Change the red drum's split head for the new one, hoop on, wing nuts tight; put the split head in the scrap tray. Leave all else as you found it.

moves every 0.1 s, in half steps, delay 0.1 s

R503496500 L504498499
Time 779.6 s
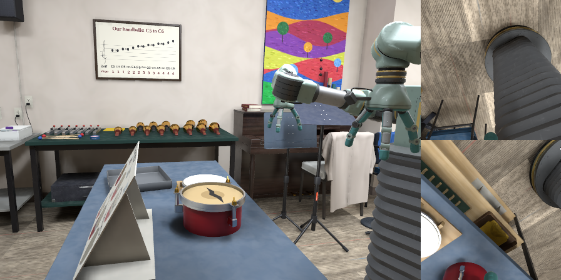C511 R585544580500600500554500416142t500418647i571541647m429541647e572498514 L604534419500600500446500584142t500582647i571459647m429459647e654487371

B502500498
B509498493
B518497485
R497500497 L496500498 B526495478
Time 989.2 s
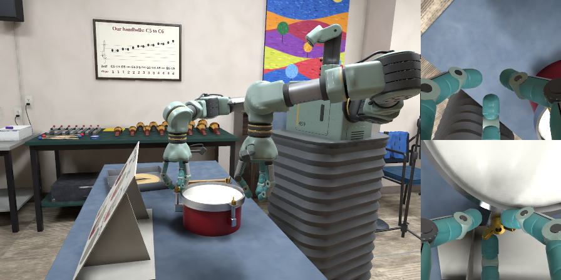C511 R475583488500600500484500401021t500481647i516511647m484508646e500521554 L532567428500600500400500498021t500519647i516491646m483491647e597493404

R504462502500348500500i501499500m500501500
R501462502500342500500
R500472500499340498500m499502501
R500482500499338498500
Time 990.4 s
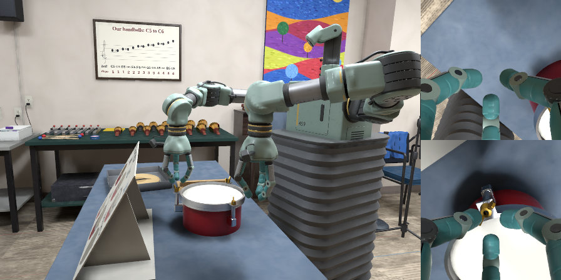C511 R475577487500600500567499575022t500481647i516510646m484510647e500507552 L532567428500600500400500498021t500519647i516491646m483491647e597493404

R500496500498338501500
R503498500499338498500
R501498502500338500500
R500498500500338500500
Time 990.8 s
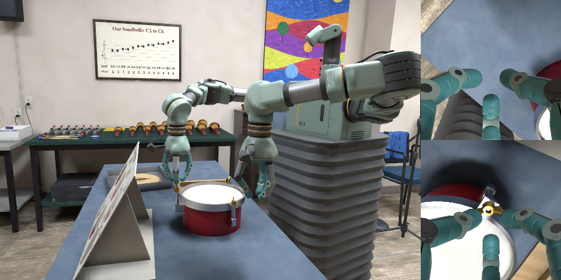C511 R474577486500600500485500599022t500481647i516510646m484510647e500505551 L532567428500600500400500498021t500519647i516491646m483491647e597493404

R500496500498338501500
R500496500500338500500
R501496502499338498500
R503498500500338500500
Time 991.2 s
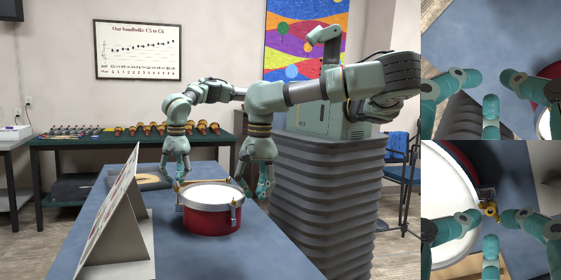C511 R474577486500600500414500551022t500481647i516510646m484510647e501503550 L532567428500600500400500498021t500519647i516491646m483491647e597493404

R501498502500338500500
R503498500500346500500
R501496502500388500500
R501496502499436498500
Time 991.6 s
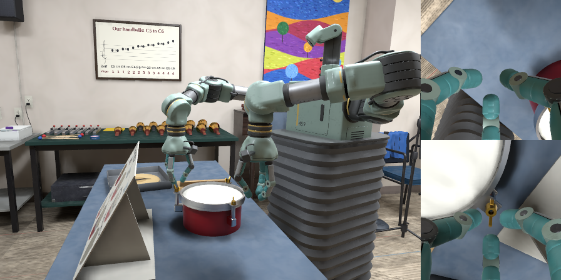C511 R474577485500600500405500469022t500481647i516510646m484510647e501502549 L532567428500600500400500498021t500519647i516491646m483491647e597493404

hold
hold
R503498503500498500500
hold
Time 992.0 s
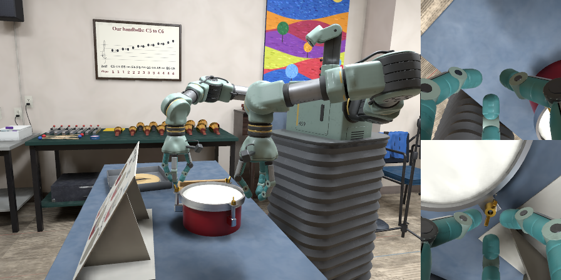C511 R474577485501600500412501452022t500481647i516510646m484510647e502502549 L532567428500600500400500498021t500519647i516491646m483491647e597493404

R501500502
R503508495500502503500
R502516487
R504526486
R502530493498504501500
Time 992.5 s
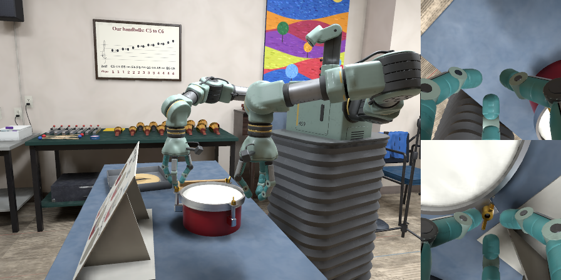C511 R474578484500600500412500452022t500481647i516510646m484510647e502503548 L532567428500600500400500498021t500519647i516491646m483491647e597493404

R502528499500518500500
R500520503500538500500
R495510504500576500500e503526495
R492504507498614501500
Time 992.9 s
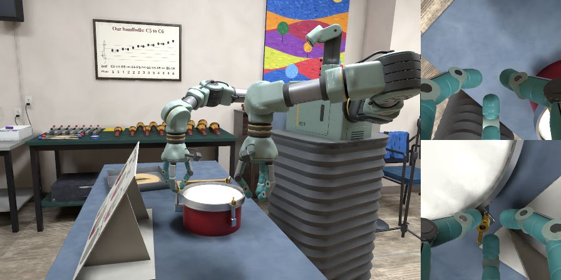C511 R474583483500600500407500463022t500481647i516510646m484510647e502506546 L532567428500600500400500498021t500519647i516491646m483491647e597493404

R492500509498642501500
R492498512498656501500
R495498512499660498500
R496500514499662498500m499499500
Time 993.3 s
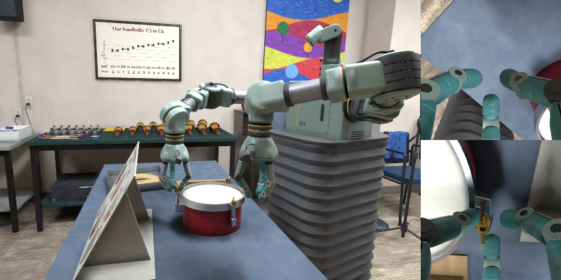C511 R472583484499600500406499535022t500480647i516510646m484511647e502508547 L532567428500600500400500498021t500519647i516491646m483491647e597493404

R498498515500662500500m499498500
R500498516500664500500
R503498516500664500500t500502499
R507498515498664501500
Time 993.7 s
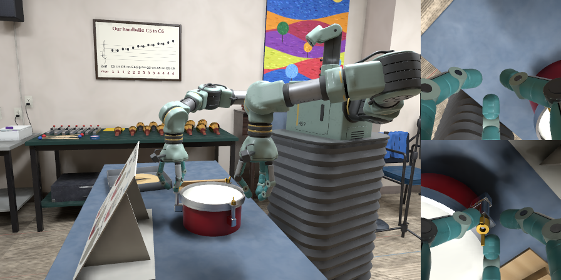C511 R472583486500600500468500595022t500480647i516510646m484510647e501510549 L532567428500600500400500498021t500519647i516491646m483491647e597493404

R510498512498662501500
R512498511498662501500m499498500
R514498509500662500500
R514498507500664500500
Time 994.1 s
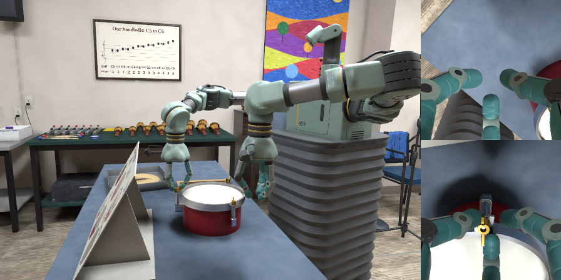C511 R473583487499600500552501585022t500481646i516510646m484510647e500511552 L532567428500600500400500498021t500519647i516491646m483491647e597493404

R514498504499664498500e500526500 Le494502502
R514498501499664498500
R514498498500664500500m499497500
R512498495500662500500
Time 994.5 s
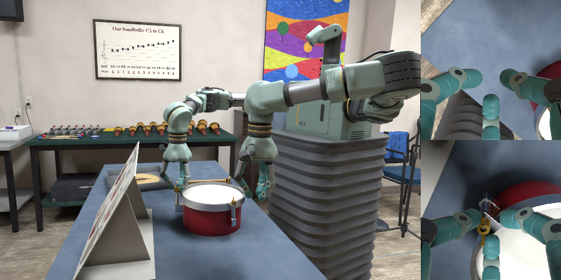C511 R475583487500600500599500513022t500481646i516510646m484510647e499513554 L532567428500600500400500498021t500519647i516491646m483491647e597493404

R511498491500662500500
R508498491500662500500
R505498490498664501500
R502498490498664501500
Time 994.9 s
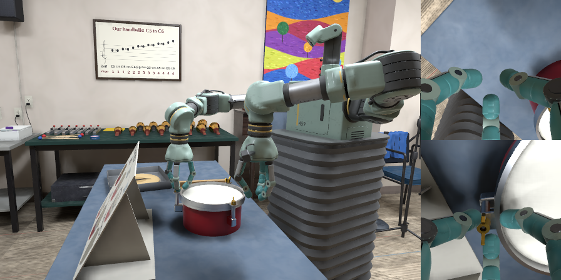C511 R476584486500600500573500432021t500481646i516510646m484509647e500516553 L532567428500600500400500498021t500519647i516491646m483491647e597493404

R499498490498664501500
R498498491499658498500m498498500
R498496494499632498500
R497496497499594498500
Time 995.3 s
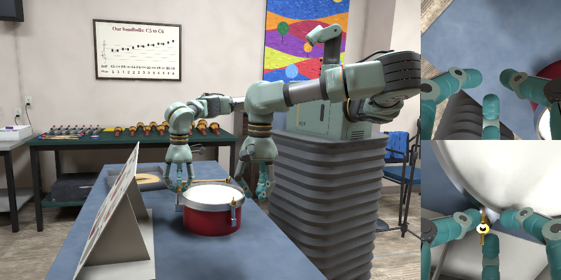C511 R476584484499600500495500400021t500481646i516510646m484509646e501520551 L532567428500600500400500498021t500519647i516491646m483491647e597493404

R498496501500522500500t500502500
R501492502500454500500
R501482502500396500500m498499500
R501470502500364500500t500501500
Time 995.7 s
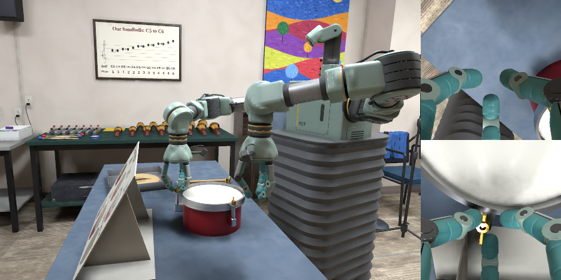C511 R476583483500600500483500401021t500482647i516510646m483508646e501521550 L532567428500600500400500498021t500519647i516491646m483491647e597493404

R503462503500348500500m500501500
R501462504500342500500t500499500m501502500
R501472504500340500500
R500482506500338500500
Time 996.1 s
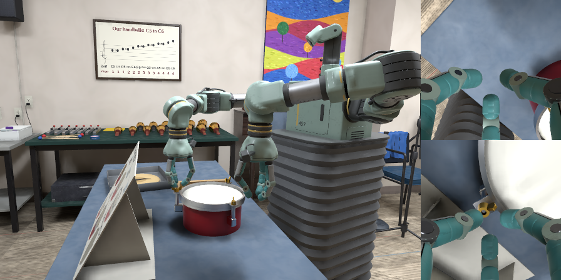C511 R476578483500600500560500420021t500482647i516510646m483509647e501514550 L532567428500600500400500498021t500519647i516491646m483491647e597493404

R500490506500338500500
R500496506500338500500
R500496506500338500500
R501498504500338500500
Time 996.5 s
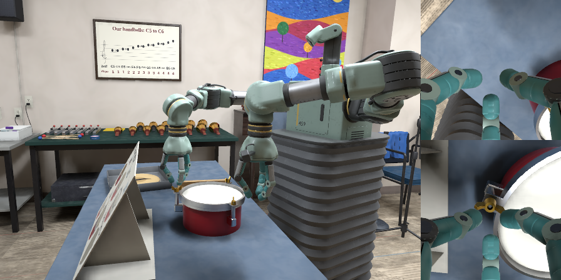C511 R475577484500600500600500495022t500481647i516510646m483510647e501510550 L532567428500600500400500498021t500519647i516491646m483491647e597493404

R501496504498338501500
R501498504500338500500
R501498507500338500500e502498493
R501498507501338502500
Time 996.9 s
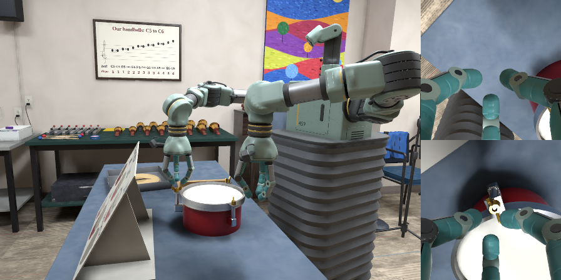C511 R475577484500600500567500574022t500481647i516510646m483510647e501507550 L532567428500600500400500498021t500519647i516491646m483491647e597493404

R500496506500338500500
R500496506500338500500
R500496506500338500500
R501498504500338500500
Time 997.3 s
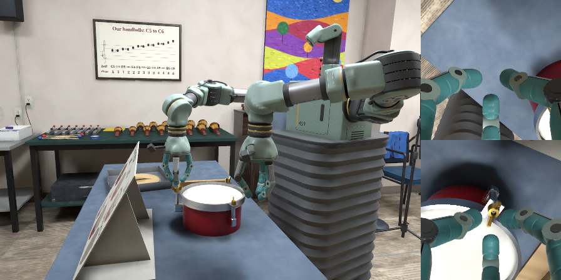C511 R475577485500600500486500599022t500481647i516510646m483510647e501506550 L532567428500600500400500498021t500519647i516491646m483491647e597493404

R501498504500338500500
R501498504500338500500
R500496506500338500500
R500496506500338500500
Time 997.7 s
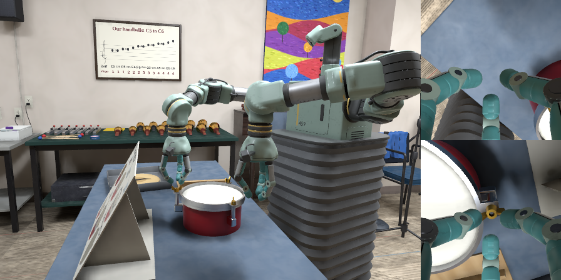C511 R474577485500600500415500552022t500481647i516510646m483510647e501504549 L532567428500600500400500498021t500519647i516491646m483491647e597493404

R500498506500338500500
R502498506500348500500
R501498504500388500500
R503496503500434500500
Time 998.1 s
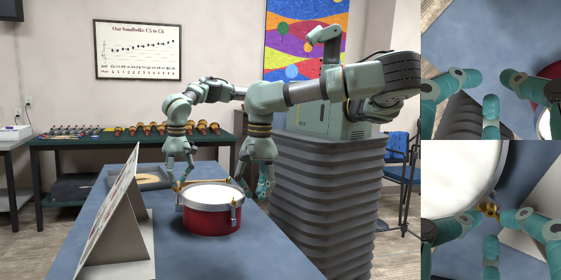C511 R474577485500600500405500470022t500481647i516510646m483510647e501503549 L532567428500600500400500498021t500519647i516491646m483491647e597493404

hold
hold
R501498504
hold
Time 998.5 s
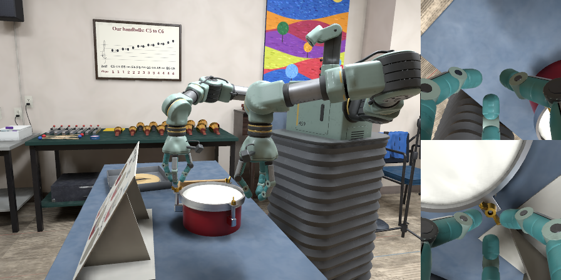C511 R474577485500600500412500452022t500481647i516510646m483510647e501502549 L532567428500600500400500498021t500519647i516491646m483491647e597493404

R501500504
R494508508500502500500
R486516512500504500500
R486526512
R492530509500504500500
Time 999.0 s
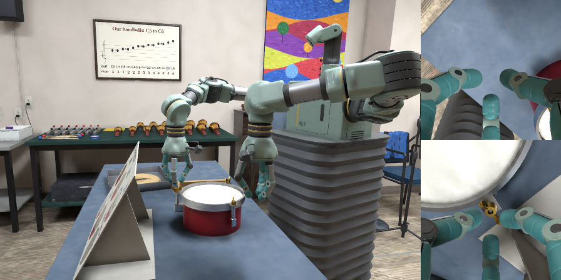C511 R473578486500600500412500453022t500481647i516510646m483510647e501503549 L532567428500600500400500498021t500519647i516491646m483491647e597493404

R498528507500516500500
R502520506500536500500
R507512508498576501500
R511504509498614501500
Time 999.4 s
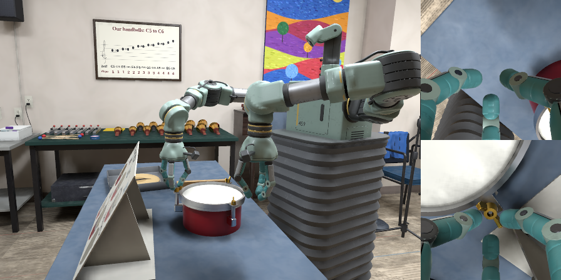C511 R472583487500600500409500460022t500481647i516510646m483510647e501506549 L532567428500600500400500498021t500519647i516491646m483491647e597493404

R514500509498642501500
R515498508500654500500
R514498504500658500500t500499500e500518503
R514498501499660498500
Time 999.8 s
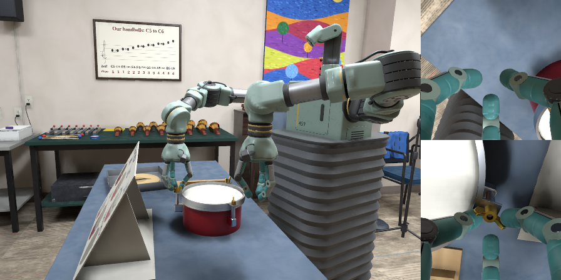C511 R473584488499600500403499525022t500482647i517510646m483510647e500507551 L532567428500600500400500498021t500519647i516491646m483491647e597493404

R514498498500660500500i499499500
R513498497500660500500
R510498494500660500500
R509498492498660501500
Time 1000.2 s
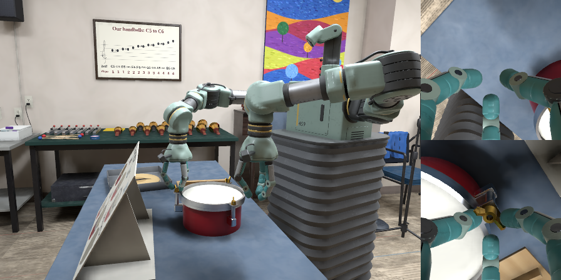C511 R475584487500600500456500590022t500481646i517510647m483510647e500509552 L532567428500600500400500498021t500519647i516491646m483491647e597493404

R506498489498660501500
R504498489498660501500
R499498490500662500500t500498501
R498498491500662500500
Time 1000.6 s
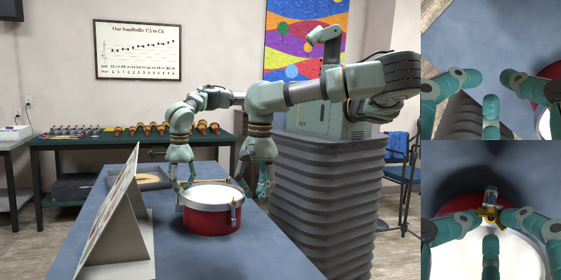C511 R476584486500600500540500592022t500482646i517509647m483510647e500511551 L532567428500600500400500498021t500519647i516491646m483491647e597493404

R496496493500662500500
R495496494500660500500i500501500
R492498497500660500500
R490498498500660500500i499500500e508528485
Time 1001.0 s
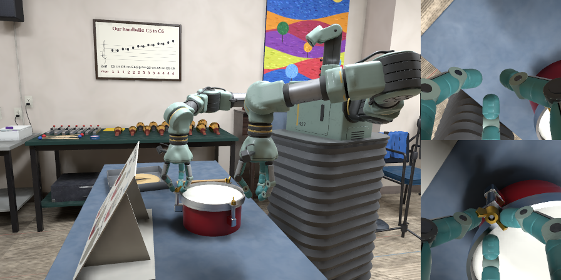C511 R476584484500600500596500528023t500481647i517509647m483510647e501514549 L532567428500600500400500498021t500519647i516491646m483491647e597493404

R490498501498660501500
R490498504498656501500
R491498505500632500500i498500499
R494498505500606500500
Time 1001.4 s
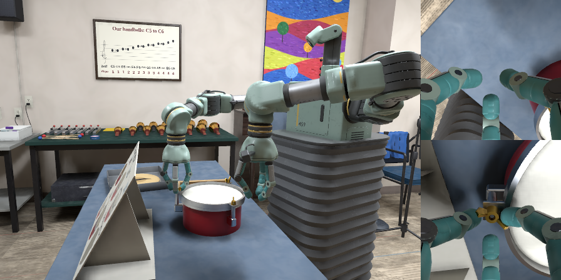C511 R474584483500600500583500445023t500481647i518510647m483510647e501517548 L532567428500600500400500498021t500519647i516491646m483491647e597493404

R495498507500594500500i497500499
R497498508500594500500
R497498508498594501500i495500498
R499498508500586500500
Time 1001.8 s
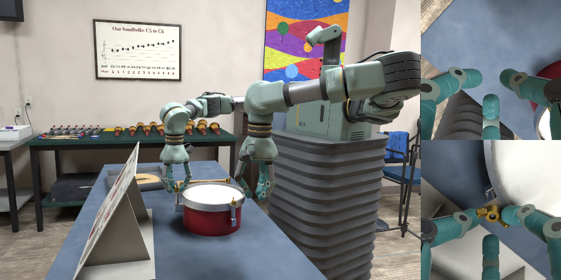C511 R472584483500600500540500409024t500481647i520509647m483510647e501519548 L532567428500600500400500498021t500519647i516491646m483491647e597493404

R501498507500570500500i493501498
R502498506500554500500i491501498
R504498505500534500500
Ri489501497
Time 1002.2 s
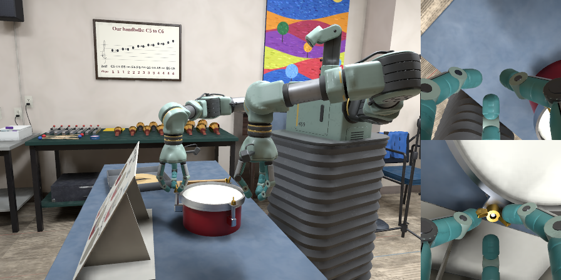C511 R471584484500600500500500400025t500481647i521509647m483510647e501520549 L532567428500600500400500498021t500519647i516491646m483491647e597493404

Rt500499500i488501497
Ri487501496
Ri486501496
Ri485501496
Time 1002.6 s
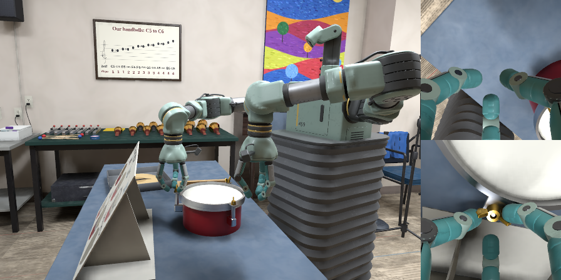C511 R471584485500600501493500400025t500481646i521509648m483510647e501520549 L532567428500600500400500498021t500519647i516491646m483491647e597493404

R506496500498494501500i485501496
R507496499498458501500i484501495
R509496495500418500500i484502495
R510496494500382500500i484501495
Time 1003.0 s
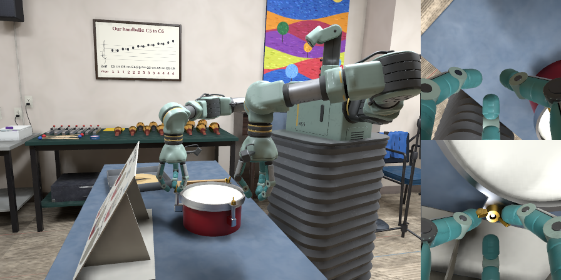C511 R472584484500600500498500400024t500481646i519509647m483510647e501520549 L532567428500600500400500498021t500519647i516491646m483491647e597493404

R509492495500368500500
R507482496500382500500
R506472500500406500500t500501500i493500497
R506462510500442500500i496501498
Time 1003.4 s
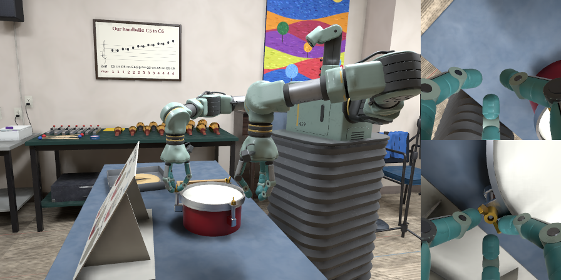C511 R473583483500600500558500419020t500480647i509512645m483510647e501518548 L532567428500600500400500498021t500519647i516491646m483491647e597493404

R506460519i500498499
R506470522i507498502
Ri510498503
R502492509i509499503
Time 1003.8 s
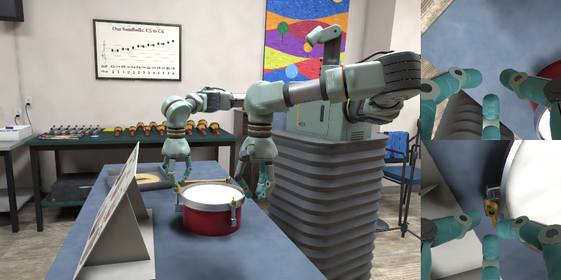C511 R474578485500600500577500436018t500481647i507511643m483510647e500513550 L532567428500600500400500498021t500519647i516491646m483491647e597493404

hold
Ri503500501
hold
R502496509498496501500t500496500i505502500m497502500
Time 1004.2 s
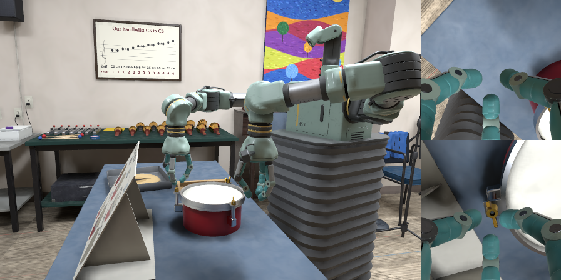C511 R474577485500600500577500436022t500481647i516510646m483510647e500513551 L532567428500600500400500498021t500519647i516491646m483491647e597493404

R499490538498476501500t500493500i507504500m494504500
R495484576500452500500t500496500i504502500m497502500
R492476621500426500500t500493500i506504500m494504500
R489472652500406500500t500496500i503502500m496502500
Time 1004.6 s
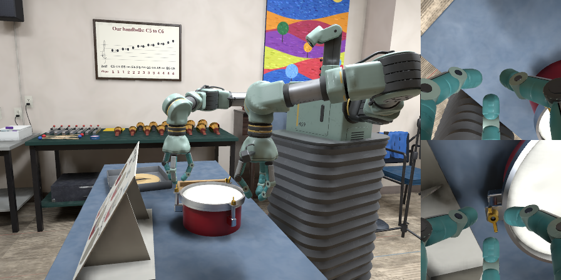C511 R474576489499600500583501444032t500476647i521512646m479512647e499512556 L532567428500600500400500498021t500519647i516491646m483491647e597493404

R488470672500394500500t500493500i506504500m493504500
R489468679502388499500t500497500i503502500m497502500
R487468681502388499500t500496500i504502500m496502500
R489468674502390499500i503501500
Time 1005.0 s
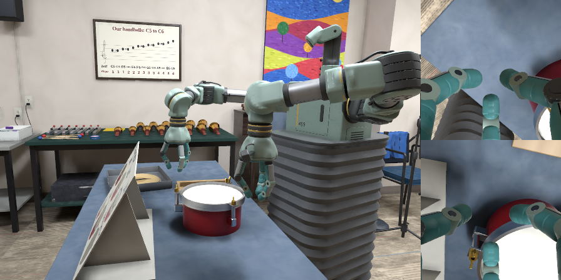C511 R472572514499600500600501494045t500470647i526515646m474515647e496506581 L532567428500600500400500498021t500519647i516491646m483491647e597493404

R491472654502402499500t500498500
R494478627502418499500
R496484583502444499500
R498490544
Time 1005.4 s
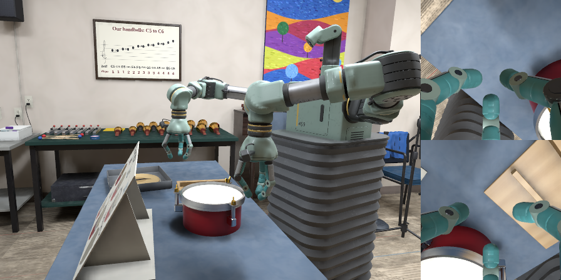C511 R470568540499600499588501547049t500467647i528516646m472516647e500501604 L532567428500600500400500498021t500519647i516491646m483491647e597493404

hold
hold
hold
hold
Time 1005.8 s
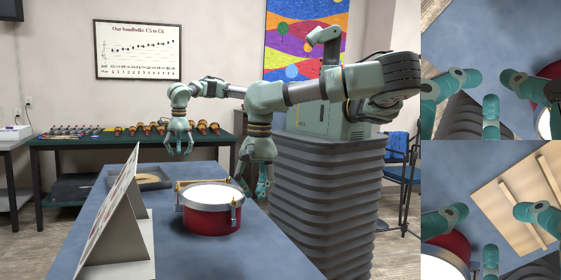C511 R470567545500600500581500559050t500467647i529516646m472516647e501501608 L532567428500600500400500498021t500519647i516491646m483491647e597493404

hold
hold
hold
hold
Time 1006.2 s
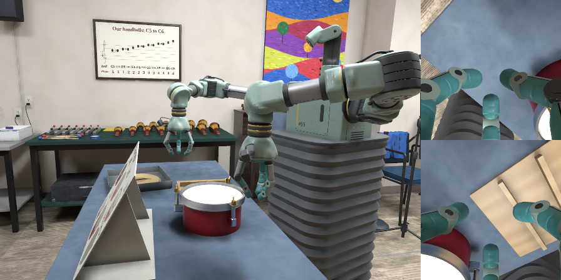C511 R470567545500600500581500559050t500467647i529516646m472516647e501500608 L532567428500600500400500498021t500519647i516491646m483491647e597493404

R503498500
hold
hold
hold
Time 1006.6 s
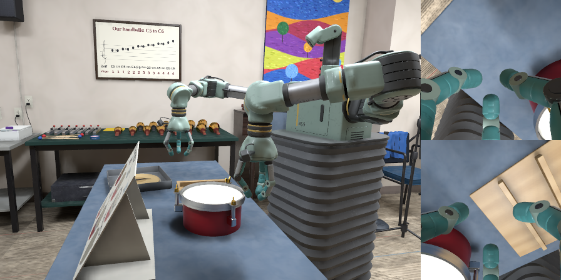C511 R470567545500600500581500559050t500467647i529516646m472516647e501500608 L532567428500600500400500498021t500519647i516491646m483491647e597493404

done
